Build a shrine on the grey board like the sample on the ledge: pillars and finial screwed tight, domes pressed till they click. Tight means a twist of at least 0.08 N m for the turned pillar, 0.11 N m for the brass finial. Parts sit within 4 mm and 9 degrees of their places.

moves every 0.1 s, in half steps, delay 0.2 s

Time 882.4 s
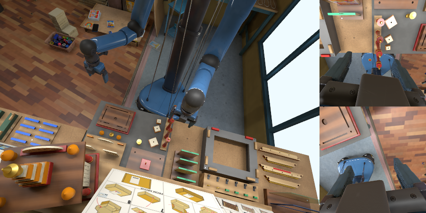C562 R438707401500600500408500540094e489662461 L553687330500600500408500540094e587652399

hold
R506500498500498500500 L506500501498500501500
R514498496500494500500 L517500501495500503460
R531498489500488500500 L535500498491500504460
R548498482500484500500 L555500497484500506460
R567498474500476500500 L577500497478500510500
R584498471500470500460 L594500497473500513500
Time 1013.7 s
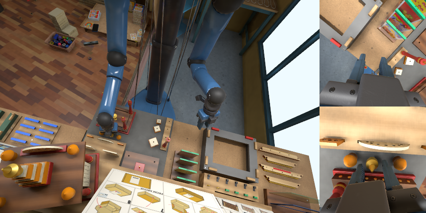C562 R459755331500600500400500496043e469664404 L586697328508597476405500470035e578670416

hold
R498500501500500500460
R500500500500500500460
R500500500500500500460
R500498500500500500460
hold
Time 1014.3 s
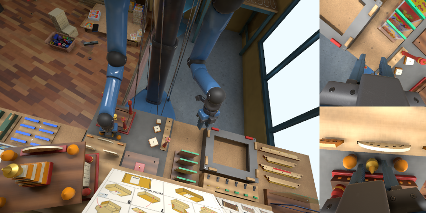C562 R459755331500600500400500496033e468664404 L586697328508597476405500470035e578670416

hold
hold
R500488500
R501472502
R499448510497498499500
R500428522
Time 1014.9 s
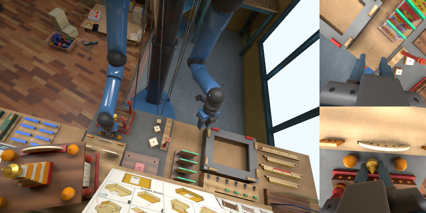C562 R459753331500600500400500496027e469664404 L586697328508597476405500470035e578670416

R504418538496496498500
R511414553495492496500
R528422563496492498500
R544434562496490501500
R564452553496490501500
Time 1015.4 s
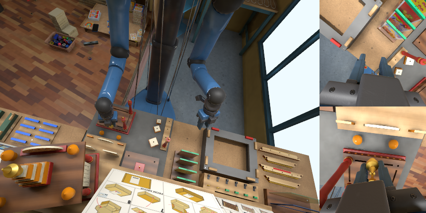C562 R461735339502600496400502493027e470669420 L586697328508597476405500470035e578670416

R579468543497490502500
R587488526499488503500
R592506508501488504500
R590524488502490503500
R581540470504490502500
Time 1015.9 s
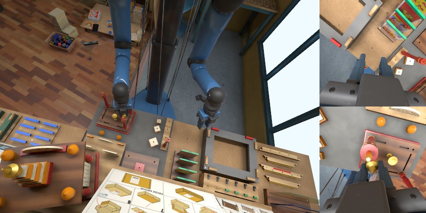C562 R481724352500600493402499482027e473671435 L587697328508597476405500470035e578670416

R565556454504490499500
R550570445506490498500
R531578446506492498500
R514578452505494497500
R504568466
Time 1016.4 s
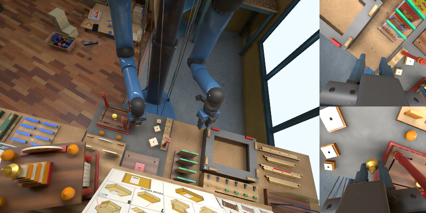C562 R499738341499600498404498473027e477669421 L587697328508597476405500470035e578670416

R499556481499498498500
R498540494500498500500
R498524501
R500510500
R500504500
